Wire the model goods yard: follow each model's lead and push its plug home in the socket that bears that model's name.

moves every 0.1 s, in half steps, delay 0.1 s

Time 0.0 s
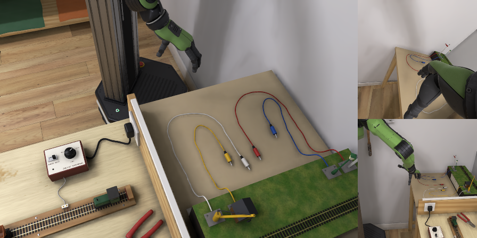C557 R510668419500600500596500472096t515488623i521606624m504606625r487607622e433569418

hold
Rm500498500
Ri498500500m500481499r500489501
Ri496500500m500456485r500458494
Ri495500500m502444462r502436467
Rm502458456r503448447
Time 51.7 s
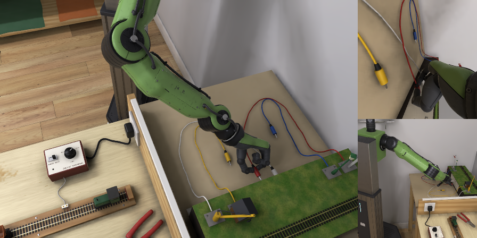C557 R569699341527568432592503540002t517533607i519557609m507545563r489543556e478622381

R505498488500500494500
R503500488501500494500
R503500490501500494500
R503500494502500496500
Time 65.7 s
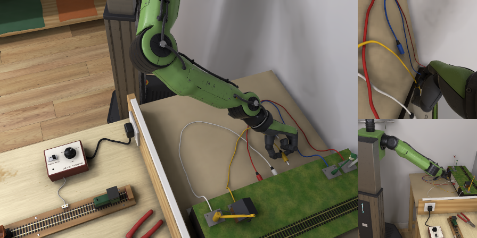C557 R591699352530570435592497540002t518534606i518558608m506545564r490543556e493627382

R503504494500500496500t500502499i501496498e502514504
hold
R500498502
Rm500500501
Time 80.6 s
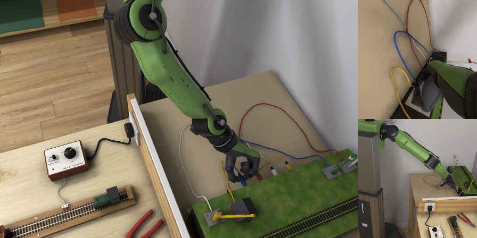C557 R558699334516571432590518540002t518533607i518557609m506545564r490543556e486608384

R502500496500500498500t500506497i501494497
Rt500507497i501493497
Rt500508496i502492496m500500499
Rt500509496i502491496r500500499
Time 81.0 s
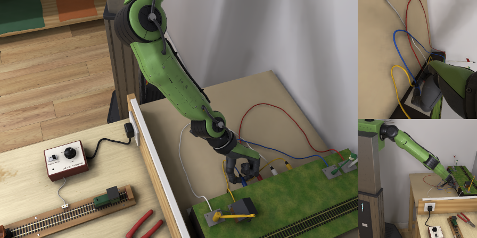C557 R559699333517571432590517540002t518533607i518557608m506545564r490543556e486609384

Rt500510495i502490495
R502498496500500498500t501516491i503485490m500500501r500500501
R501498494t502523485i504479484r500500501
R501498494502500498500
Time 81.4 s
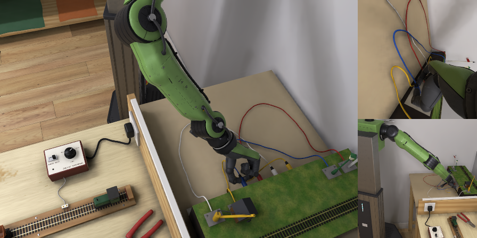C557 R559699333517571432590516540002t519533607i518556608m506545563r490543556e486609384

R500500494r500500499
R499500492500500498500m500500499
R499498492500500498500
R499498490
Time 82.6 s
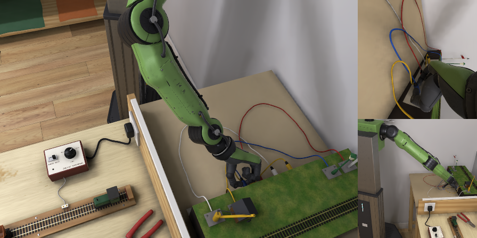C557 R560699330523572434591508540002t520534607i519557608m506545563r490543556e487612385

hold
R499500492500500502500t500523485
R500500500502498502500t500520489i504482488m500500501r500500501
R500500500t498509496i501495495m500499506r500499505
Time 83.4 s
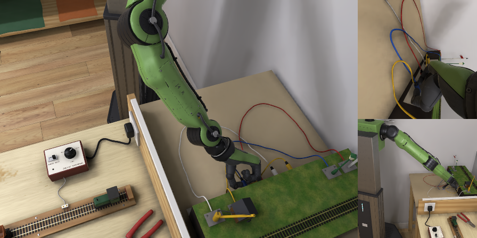C557 R560699330523573436591507541009t518530607i518564607m506543572r490541564e487611385

R503476512501498510500t500499499m500500502
R510464521501498518500
R519460533500500522500t500496499i500504500
R530458544494502523500t498488502i498512501
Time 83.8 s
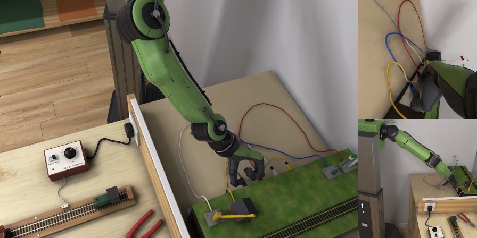C557 R561693333518575436589515542014t517527607i517568608m506543574r490540566e490599379

R537462553490504519500t497485510i498519514
R543462561491502513500t498483516i498516517
R546462566493500509500t500486514
R543462563495496506500t501492508i500504505
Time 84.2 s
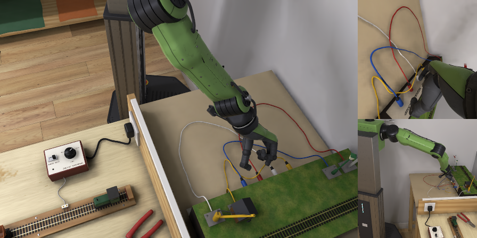C557 R569686344508573432588528540042t515509620i515588623m506544574r490540566e500585375

R539466553497496508500i500502501
R529474540497498508500t500499501
R520484528495498506500
R509492513
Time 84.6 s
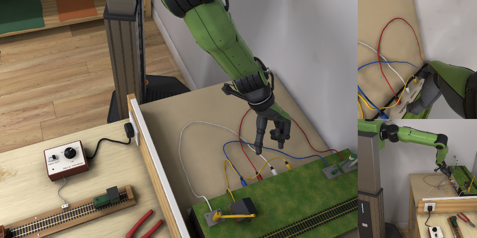C557 R575679354506571429585534540048t516503625i515591625m506544574r490540566e512575374

R502496504498500500500
hold
R500500500
hold
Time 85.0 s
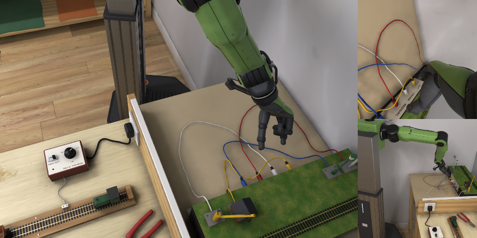C557 R576679355505570428585535540049t515503625i515591625m506544574r490540566e513574374

hold
hold
R502500500
hold
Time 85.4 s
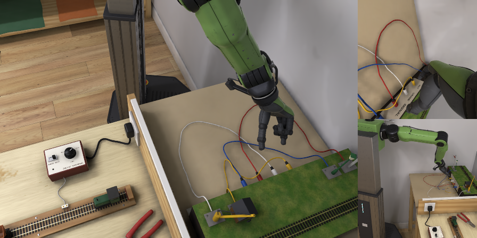C557 R576679355505570428585535540049t515503625i515591625m506544574r490540566e513574374

hold
hold
hold
hold
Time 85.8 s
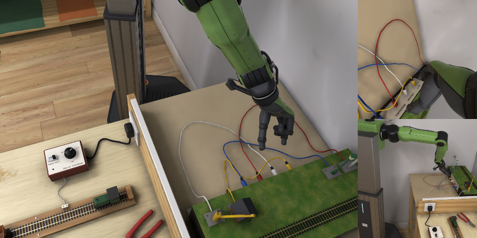C557 R577679355505570428585535540049t515503625i515591625m506544574r490540566e514574374

hold
hold
hold
hold
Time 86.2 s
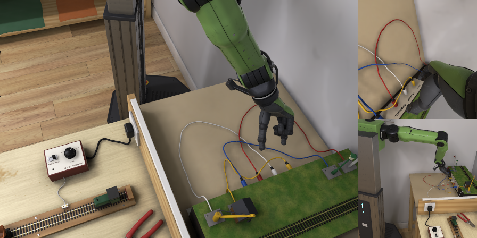C557 R577679355505570428585535540049t515503625i515591625m506544574r490540566e514574374

hold
hold
hold
hold
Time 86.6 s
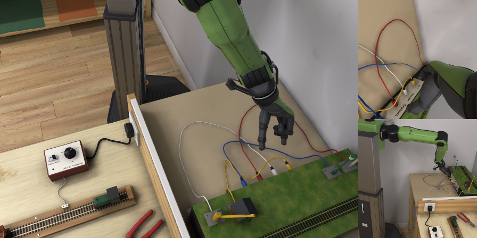C557 R577679355505570428585535540049t515503625i515591625m506544574r490540566e514574374

done
